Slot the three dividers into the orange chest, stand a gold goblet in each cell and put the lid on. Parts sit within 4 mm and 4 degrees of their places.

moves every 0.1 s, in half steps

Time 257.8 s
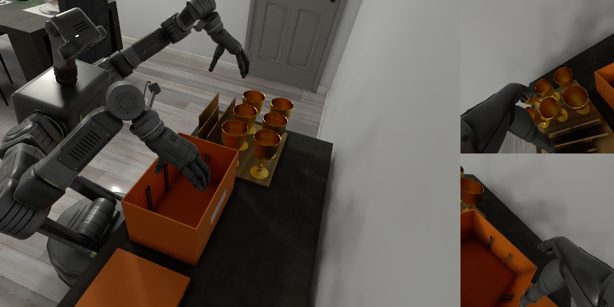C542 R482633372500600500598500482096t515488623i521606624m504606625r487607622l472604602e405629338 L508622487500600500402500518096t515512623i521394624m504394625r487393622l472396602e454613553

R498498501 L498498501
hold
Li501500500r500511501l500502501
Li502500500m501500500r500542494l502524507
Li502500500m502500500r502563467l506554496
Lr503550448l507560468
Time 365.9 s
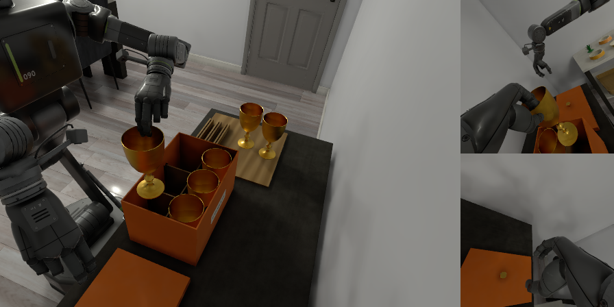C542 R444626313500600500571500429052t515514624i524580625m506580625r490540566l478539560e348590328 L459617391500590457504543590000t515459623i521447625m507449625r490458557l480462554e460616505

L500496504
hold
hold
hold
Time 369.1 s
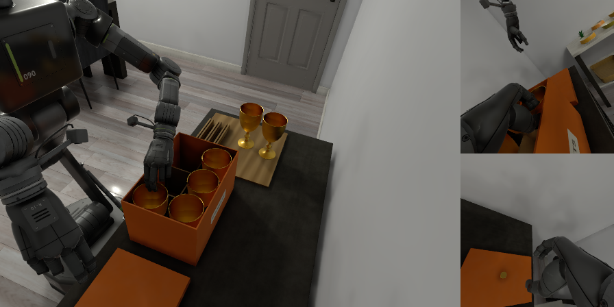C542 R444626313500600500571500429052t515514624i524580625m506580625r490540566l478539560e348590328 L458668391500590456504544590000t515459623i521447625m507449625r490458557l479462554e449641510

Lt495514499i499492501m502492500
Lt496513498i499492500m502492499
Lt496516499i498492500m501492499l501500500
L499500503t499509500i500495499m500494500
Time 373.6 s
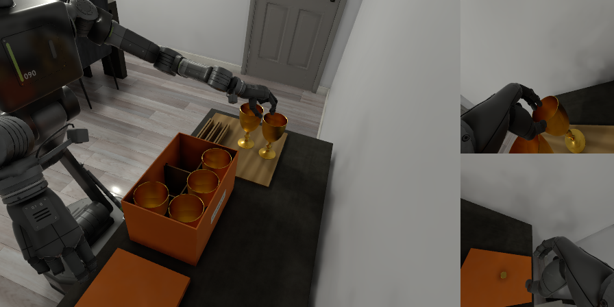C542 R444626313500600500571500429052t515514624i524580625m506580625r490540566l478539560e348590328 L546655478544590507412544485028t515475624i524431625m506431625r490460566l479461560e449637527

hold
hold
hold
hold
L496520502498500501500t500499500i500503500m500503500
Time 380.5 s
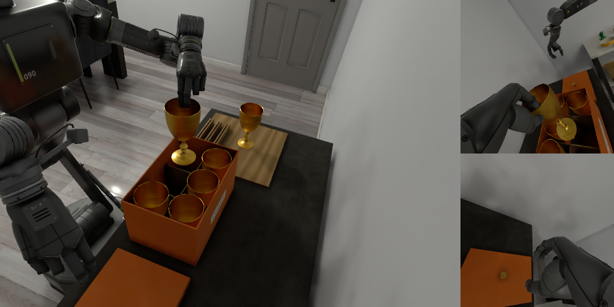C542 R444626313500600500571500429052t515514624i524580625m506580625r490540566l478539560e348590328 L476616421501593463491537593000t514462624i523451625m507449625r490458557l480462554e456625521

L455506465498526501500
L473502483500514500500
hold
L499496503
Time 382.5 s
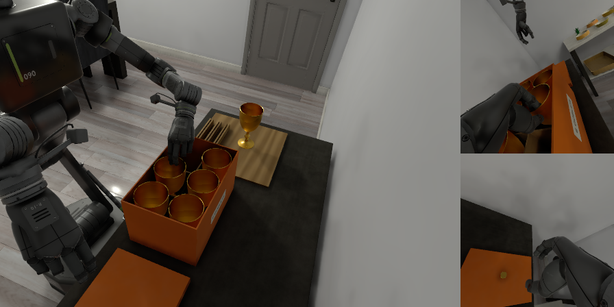C542 R444626313500600500571500429052t515514624i524580625m506580625r490540566l478539560e348590328 L470665416496593464503536593000t514462624i523451625m507449625r490458557l480462554e442648523

hold
hold
hold
hold
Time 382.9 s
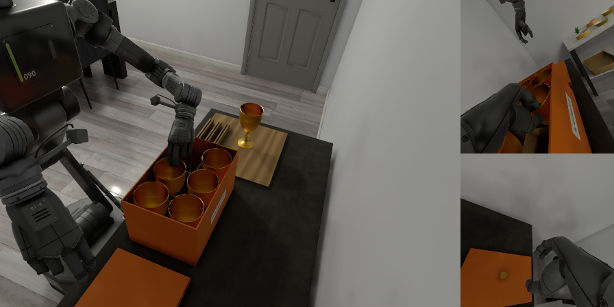C542 R444626313500600500571500429052t515514624i524580625m506580625r490540566l478539560e348590328 L470667416496593464503536593000t514462624i523451625m507449625r490458557l480462554e442648523

hold
L500498504
hold
hold
hold
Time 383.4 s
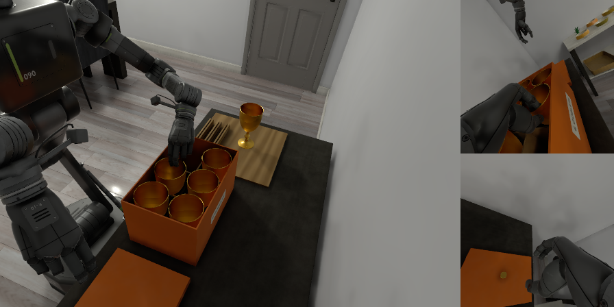C542 R444626313500600500571500429052t515514624i524580625m506580625r490540566l478539560e348590328 L470667416496593464503536593000t514462624i523451625m507449625r490458557l480462554e442648523

L497500499
L497504497
L497504497500500500500
hold
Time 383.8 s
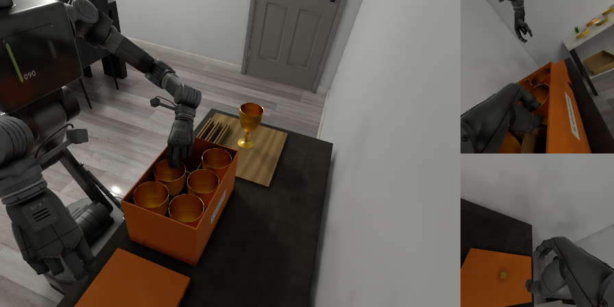C542 R444626313500600500571500429052t515514624i524580625m506580625r490540566l478539560e348590328 L470668415496593464502536593000t514462624i523451625m507449625r490458557l480462554e441649523

hold
L499496503499500498500
hold
hold
Lt499500499i501492502m501492500l500500501
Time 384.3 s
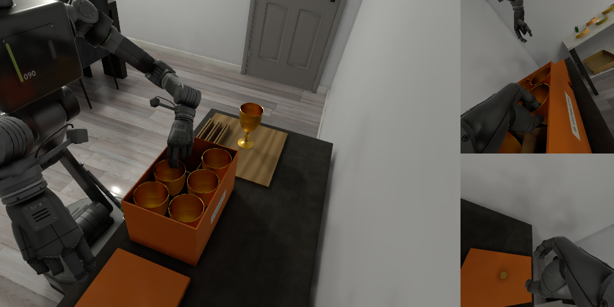C542 R444626313500600500571500429052t515514624i524580625m506580625r490540566l478539560e348590328 L470668415497593464503536593000t514462624i523451625m507449625r490458557l480462554e442648523

Lt497515499
Li500492501m502492499
Lt498515499i501492501m502491500
Lt500501501i500492501m499495501
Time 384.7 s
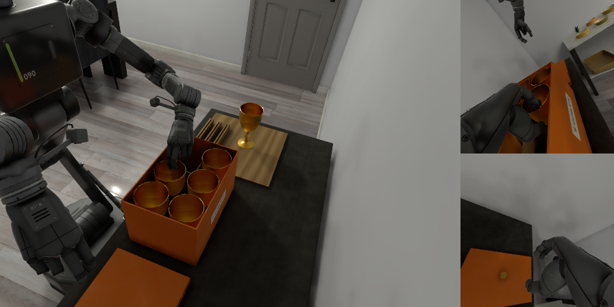C542 R444626313500600500571500429052t515514624i524580625m506580625r490540566l478539560e348590328 L470668415497593464503536593023t511477623i524440627m509437624r490458557l479462555e442648523

Lt501495501i499495500m497498501
Lt501493501i498497499m496501500
Li498499499m497500500
Li498500499
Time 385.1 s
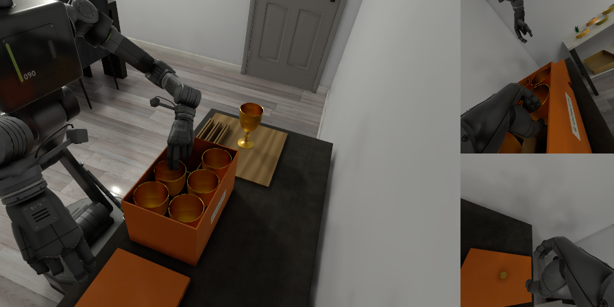C542 R444626313500600500571500429052t515514624i524580625m506580625r490540566l478539560e348590328 L470668415497593464503536593018t512470624i522436626m504437625r490458557l479462555e442648523

hold
hold
L499470503t503506500i503495499m502495500r500502509l500500503
L499438503
L504404509501496502500
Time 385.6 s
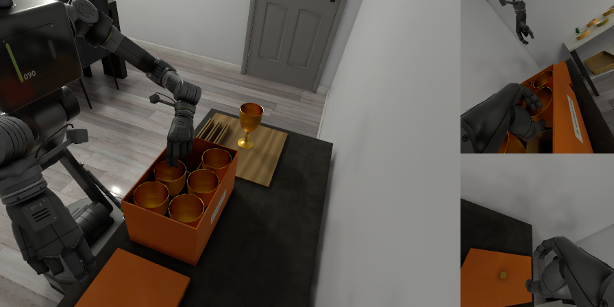C542 R444626313500600500571500429052t515514624i524580625m506580625r490540566l478539560e348590328 L470663415497593464503536593026t514474624i523433625m506433625r490460563l479462557e443647523

L510394518503490503500l500499501
L524412531505478507500r500500501l500499501
L536444543505468511500
L543474553506464515500l500500501
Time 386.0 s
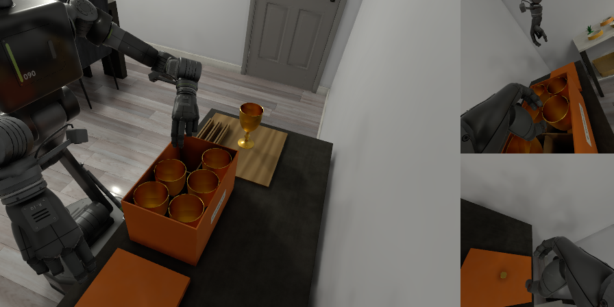C542 R444626313500600500571500429052t515514624i524580625m506580625r490540566l478539560e348590328 L473647419498594466492534594029t515475624i524432625m506432625r490460566l479462558e448640525

L545488555506462515500l500500501
L545498555508460514500
L545498555508460514500
L545498555507462512500
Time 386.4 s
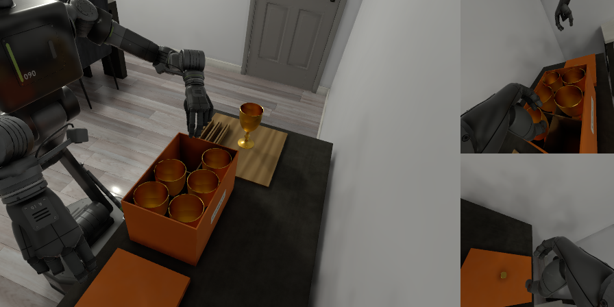C542 R444626313500600500571500429052t515514624i524580625m506580625r490540566l478539560e348590328 L484645431497595470461526588029t515475624i524432625m506432625r490460566l478462559e447637532

L545498555507462512500
L543498553506462513500
L544496553506462515500
L544498553508460514500
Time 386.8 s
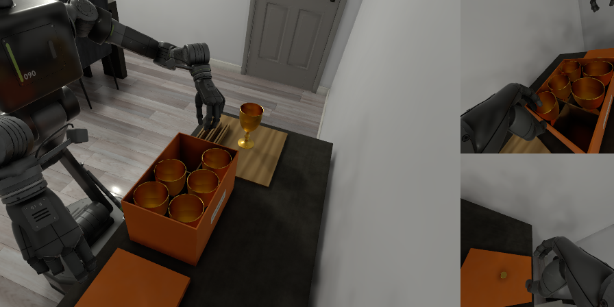C542 R444626313500600500571500429052t515514624i524580625m506580625r490540566l478539560e348590328 L493645442495596473437518576029t515475624i524432625m506432625r490460566l478461559e447635537

L544498553508460514500
L544498553507462512500
L544498553507462512500
L545498555507462512500
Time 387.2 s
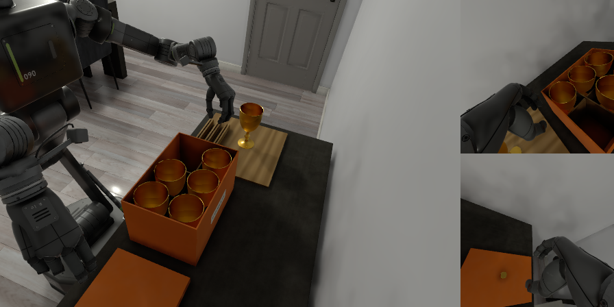C542 R444626313500600500571500429052t515514624i524580625m506580625r490540566l478539560e348590328 L502645452493597477418507557029t515475624i524432625m506432625r490460566l478461559e447632539

L544498553508462514500e509478505
L544498553508462514500
L544498553508462514500
L544498553507460512500
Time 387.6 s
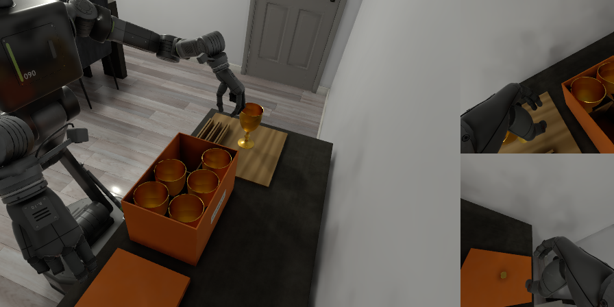C542 R444626313500600500571500429052t515514624i524580625m506580625r490540566l478539560e348590328 L511645463489597479406496533029t515475624i524432625m506432625r490460566l478461559e449628539

L544496553507462512500
L543498553507462512500
L543498553508462514500
L544498553508462514500
